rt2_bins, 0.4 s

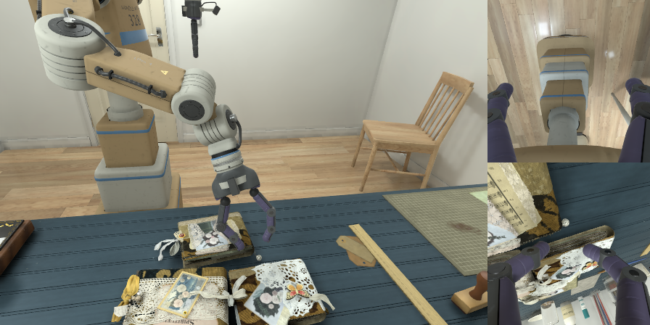R 377 -667 58, 28 -44 -86, 94 -7 34, 38, tips 0 -31 147, 0 24 146. L 282 -36 329, 0 0 -100, 0 -100 0, 126, tips 0 75 146, 0 -74 147. Camera 284 -1035 447, 16 85 -50, 99 -16 3

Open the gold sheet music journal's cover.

0 95 155 143 123 117 125 188 128 131 128 128 128 128 128 128 128 128 128 128 0 128 128 128 128 128 128
